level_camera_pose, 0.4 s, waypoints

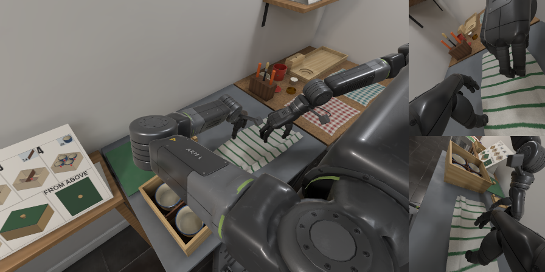R 272 601 515, 1 100 1, -99 1 -14, 63, tips 15 8 124, 23 85 125, 6 86 125, -10 40 66, -22 39 60. L 134 615 567, -1 100 -1, -50 -1 -87, 62, tips 15 -8 124, 23 -85 125, 6 -85 125, -10 -40 66, -21 -39 60. Base. Camera 692, -1 75 66, 100 2 0
R568650379501600501401501486063t500500500i500500500m500500500r500500500l500500500 L534654392499600499450499413062t500500500i500500500m500500500r500500500l500500500 B500500500

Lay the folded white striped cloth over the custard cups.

R568657375500600501420501440063 L548657400499600500420499440062
